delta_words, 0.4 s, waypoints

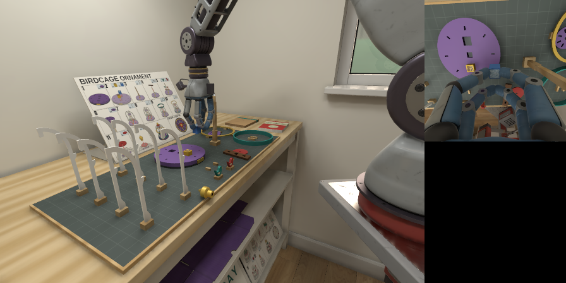R -43 197 736, 0 100 0, 56 0 83, 13, tips 18 -15 145, 18 14 145, -18 5 145, -18 -4 145. Base. Camera 1105, -1 33 95, 100 2 0

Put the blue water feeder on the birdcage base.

R left 74 down 13 near 22 ccw 1 close 13t500530483i500458472m500461469r500539469 B500500500
